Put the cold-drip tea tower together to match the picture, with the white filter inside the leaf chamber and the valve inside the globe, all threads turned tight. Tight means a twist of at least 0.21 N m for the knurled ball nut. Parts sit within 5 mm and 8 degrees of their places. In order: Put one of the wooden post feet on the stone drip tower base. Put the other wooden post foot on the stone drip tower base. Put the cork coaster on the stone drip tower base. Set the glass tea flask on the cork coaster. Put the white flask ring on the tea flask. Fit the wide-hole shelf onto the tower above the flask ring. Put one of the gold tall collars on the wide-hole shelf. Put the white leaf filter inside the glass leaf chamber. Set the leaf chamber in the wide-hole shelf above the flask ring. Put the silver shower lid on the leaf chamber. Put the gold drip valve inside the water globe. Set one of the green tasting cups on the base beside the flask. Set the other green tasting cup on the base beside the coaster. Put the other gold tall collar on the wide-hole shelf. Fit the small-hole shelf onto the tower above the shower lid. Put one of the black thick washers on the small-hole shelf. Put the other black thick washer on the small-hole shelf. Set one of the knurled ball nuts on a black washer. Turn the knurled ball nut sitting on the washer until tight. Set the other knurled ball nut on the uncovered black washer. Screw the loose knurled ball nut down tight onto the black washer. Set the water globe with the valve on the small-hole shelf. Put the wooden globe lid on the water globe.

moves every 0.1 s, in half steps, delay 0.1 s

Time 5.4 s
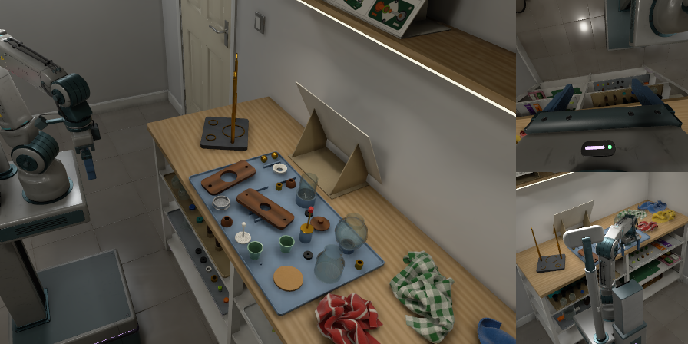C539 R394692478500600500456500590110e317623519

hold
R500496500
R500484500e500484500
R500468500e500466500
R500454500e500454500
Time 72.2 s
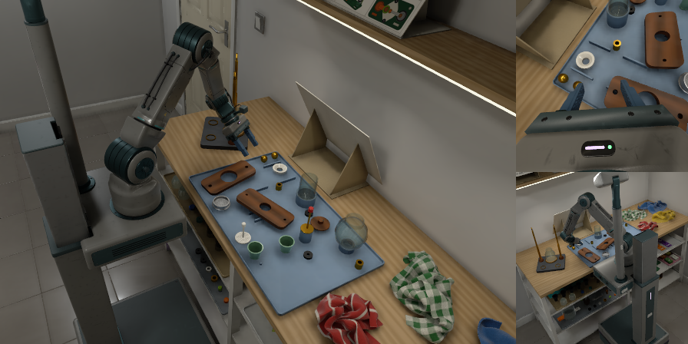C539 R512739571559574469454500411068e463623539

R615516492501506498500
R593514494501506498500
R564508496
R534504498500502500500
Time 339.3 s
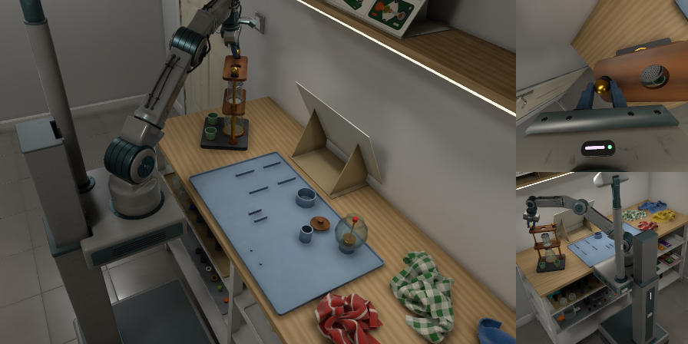C539 R489676652516594531477534409030e456630550

R503500500519610535500
R504500498519610535500
R502500497519610535500
R501500498519608535500
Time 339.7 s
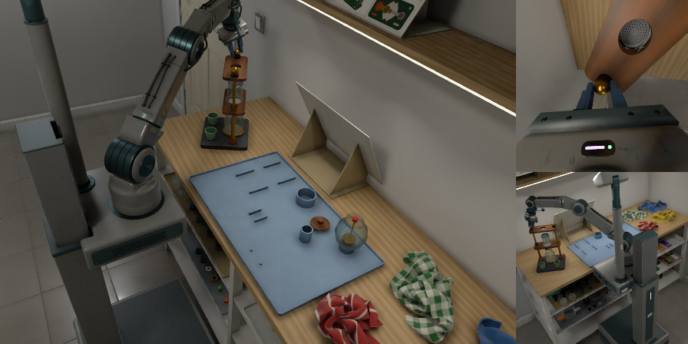C539 R489676653516594530414528458030e454630551

R501500498520608533500
R500500500517602531504
R500500500511566521500
R500500500505528509500
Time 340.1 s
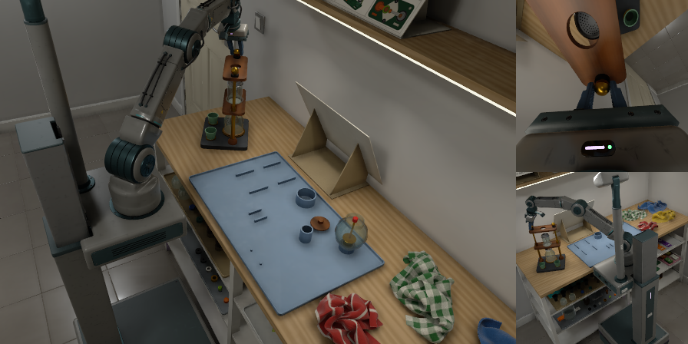C539 R490676653516594530405507529029e451629552

hold
hold
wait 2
R501500498500500500490
R498500499499504502500
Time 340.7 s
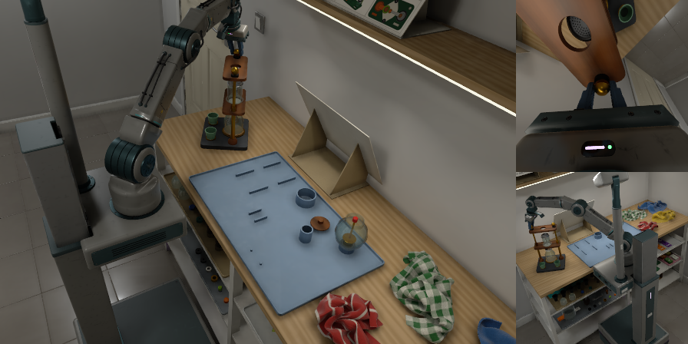C539 R490676652516594530406505534028e451629552

R498500499500510503500
R498500499504516505500
R500500500505518506500
R500500500504518508500
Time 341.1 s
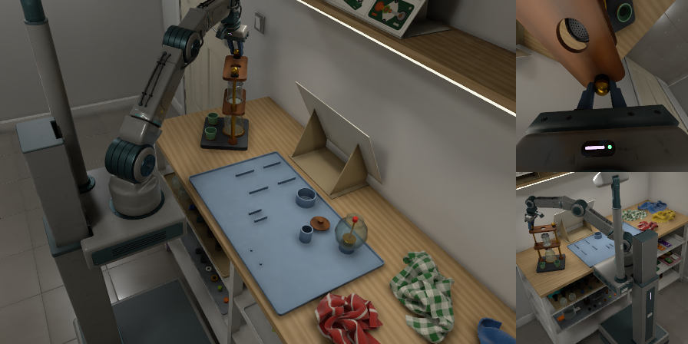C539 R490676652517594530408504540028e450629552

R500500500502512504500
R500500500500506503500
hold
hold
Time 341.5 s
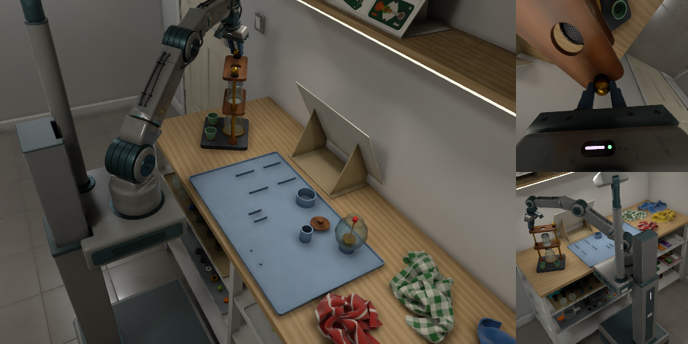C539 R490676652516594530412500547028e450629552

R500500500504528508500
R498500499509552517500
R498500499513564520500
R500500500513564520500
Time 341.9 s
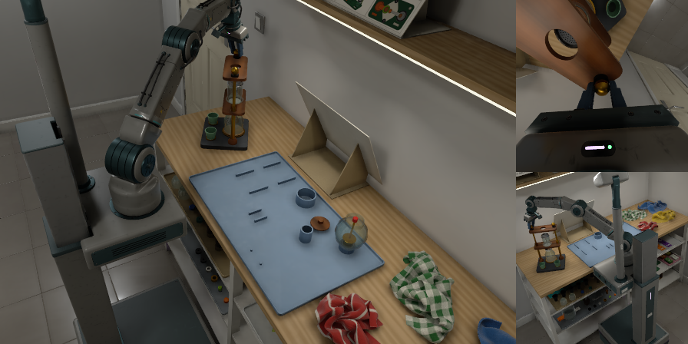C539 R490676652516594530421494561028e450630553

R500500500509556517500
R500500500507546513500
R500500500505532509500
R497500500504520508500
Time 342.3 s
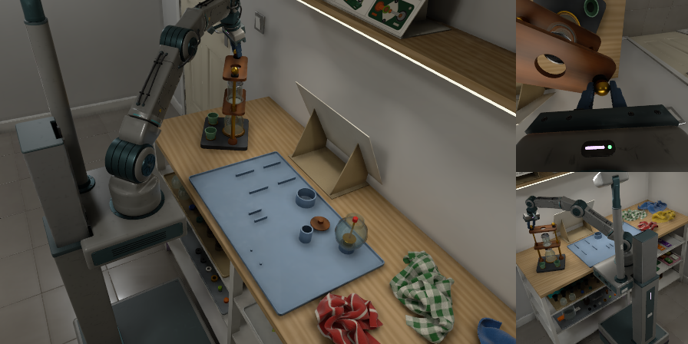C539 R490677652517594530451482585029e448629553

R499500502504516508500
R500500500504514505500
R502500501503510502500
hold
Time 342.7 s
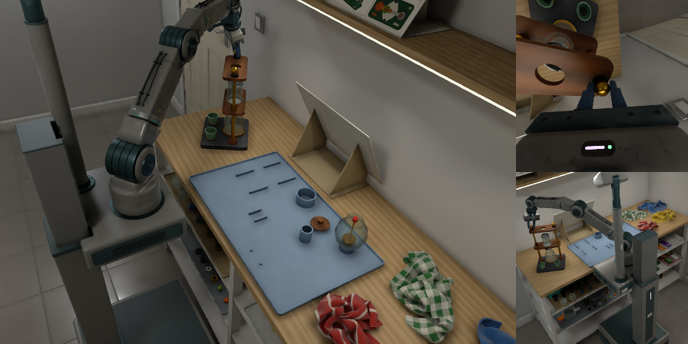C539 R490677652516594529463478590028e448629553

hold
R500500500507536513500
R500500500515574524500
R500500500518598532500
